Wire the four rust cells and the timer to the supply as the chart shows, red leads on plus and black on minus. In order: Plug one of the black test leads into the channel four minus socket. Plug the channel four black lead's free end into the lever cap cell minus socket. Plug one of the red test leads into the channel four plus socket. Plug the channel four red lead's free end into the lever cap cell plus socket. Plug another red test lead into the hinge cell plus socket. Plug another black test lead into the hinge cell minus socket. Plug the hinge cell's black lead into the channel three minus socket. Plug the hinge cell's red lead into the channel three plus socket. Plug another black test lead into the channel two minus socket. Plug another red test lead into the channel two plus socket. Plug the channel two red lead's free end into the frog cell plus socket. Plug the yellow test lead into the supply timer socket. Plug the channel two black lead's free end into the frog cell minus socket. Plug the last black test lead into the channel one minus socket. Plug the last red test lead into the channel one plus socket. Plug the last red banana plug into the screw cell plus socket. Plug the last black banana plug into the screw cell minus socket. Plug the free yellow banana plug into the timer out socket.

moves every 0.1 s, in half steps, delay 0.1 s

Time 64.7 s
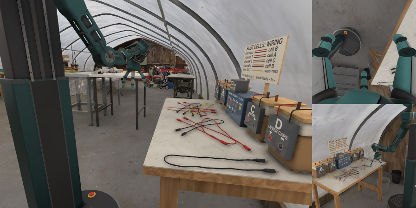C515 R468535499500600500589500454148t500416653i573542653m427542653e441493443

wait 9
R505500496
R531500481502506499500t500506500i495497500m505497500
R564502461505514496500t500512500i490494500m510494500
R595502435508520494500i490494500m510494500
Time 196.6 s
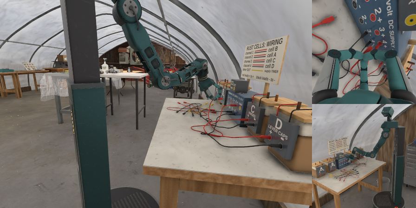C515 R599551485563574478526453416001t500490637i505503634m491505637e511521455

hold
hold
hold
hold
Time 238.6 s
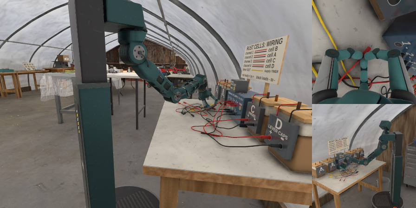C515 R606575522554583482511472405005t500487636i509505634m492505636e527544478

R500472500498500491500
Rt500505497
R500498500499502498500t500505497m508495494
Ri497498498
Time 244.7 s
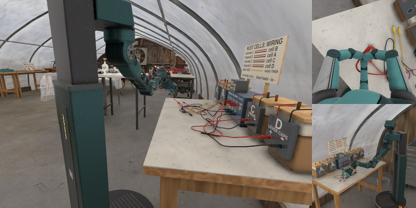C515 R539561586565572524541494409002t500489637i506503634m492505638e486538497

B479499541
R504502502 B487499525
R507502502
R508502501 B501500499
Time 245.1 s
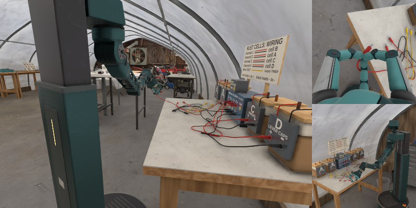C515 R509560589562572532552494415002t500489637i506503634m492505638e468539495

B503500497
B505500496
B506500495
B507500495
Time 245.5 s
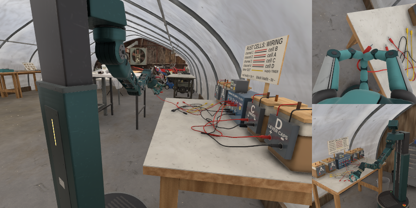C515 R512561590562572532552494415002t500489637i506503634m492505638e470539495

B508500494
B509500493
B510500492
B510500492
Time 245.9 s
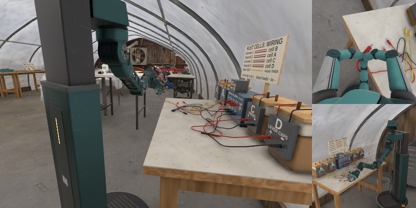C515 R517561591562572531550494414002t500489637i506503634m492505638e474539497

B510500493
R500500500 B510500493
B509500493
B508500493
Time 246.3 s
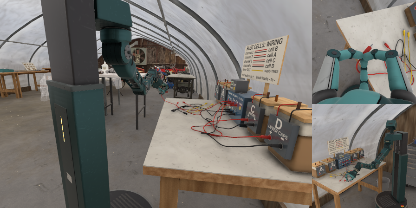C515 R524561593563572529548494413002t500489637i506503634m492505638e478538500

B508500494
B507500495
B505500496
B503500497
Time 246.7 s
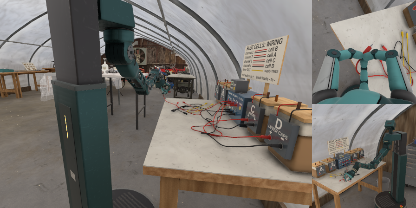C515 R530561594564572528546494412002t500489637i506503634m492505638e482538502

hold
hold
hold
hold
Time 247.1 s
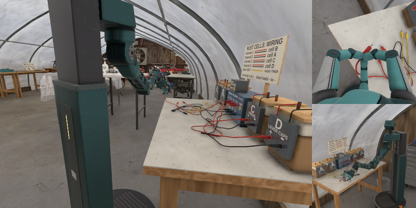C515 R531561594564572528546494411002t500489637i506503634m492505638e483538502

hold
hold
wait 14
B502500499
B504500496
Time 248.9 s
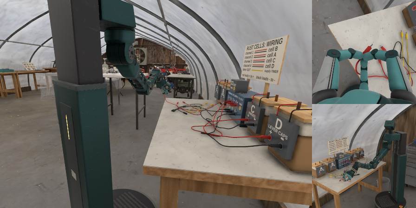C515 R531561594564572528546494411002t500489637i506503634m492505638e483538502

B505500495
hold
hold
hold
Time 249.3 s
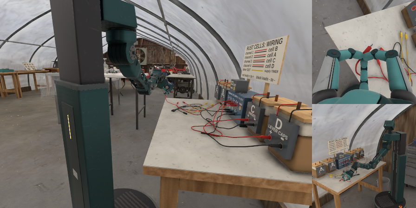C515 R534561595564572527545494411002t500489637i506503634m492505638e485538503

hold
hold
hold
hold
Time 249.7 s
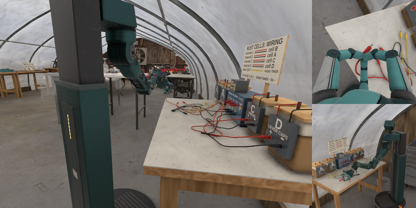C515 R534561594564572527545494411002t500489637i506503634m492505638e485538503

hold
hold
hold
hold
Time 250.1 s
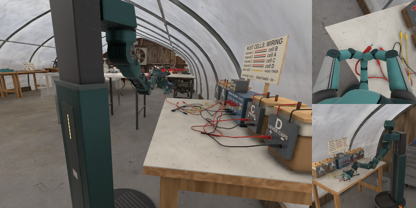C515 R534561594564572527545494411002t500489637i506503634m492505638e485538503

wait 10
R510514499493486501500
R520530499483470501500
R526536499477456501500t500507495i495497497m510494492
R525538502473446499500t500508495i494497496m511493491
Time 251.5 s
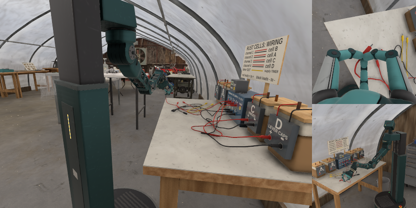C515 R536564594561574530555488417002t500489637i506503634m492505638e488537503

R523542502471444496500t500508494i493496495m512493490
R518544503474450494500t500509494m513493490
R511544501483466496500
R506536498493484498500
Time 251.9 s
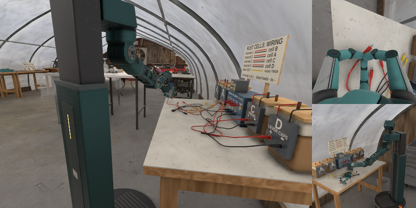C515 R540574595550579535581472449002t500489637i505503634m492505638e497526506

R500520497t500508494i494497496m512493491
R500506500t500507495i496497497m510494492
hold
hold
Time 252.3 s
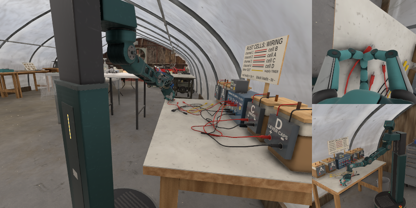C515 R541579595548580537584470455002t500489637i506503634m492505638e498523507

hold
Rt500503497i500500499m505497495
Rt500496498i507504501m497502497
Rt500491499i512507502m491505498
Rt500490500i512507503m490506499
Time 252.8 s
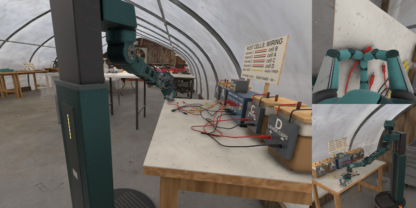C515 R541579595548580537584470455005t500487636i508505634m491505636e498523507

Rm492505501
Ri503502501m496502501
hold
R500496500t500501500
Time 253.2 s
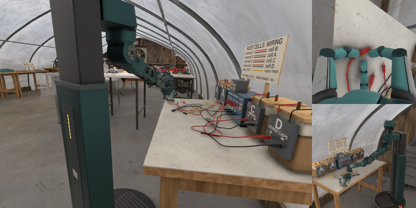C515 R541579595548580537584470455026t500479636i518510637m482511636e498523507

R500480500t500501500
R500464500
R500460500
R500464500
